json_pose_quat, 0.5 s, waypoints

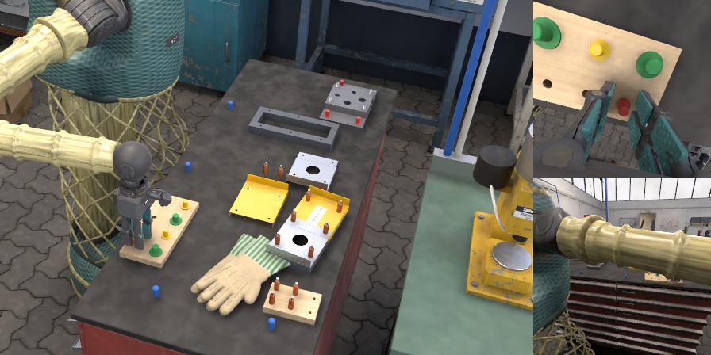R 540 -613 38, -1 0 -100, 21 -98 0, 30. Base. Camera 1363 -1543 1214, -36 69 -62, 86 50 7
{"arm": {"position": [0.540, -0.613, 0.038], "rotation": [0.000, 0.994, 0.105, -0.003], "gripper": 0.030}, "base": [0.000, 0.000, 0.000]}

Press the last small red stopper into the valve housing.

{"arm": {"position": [0.539, -0.617, 0.037]}}
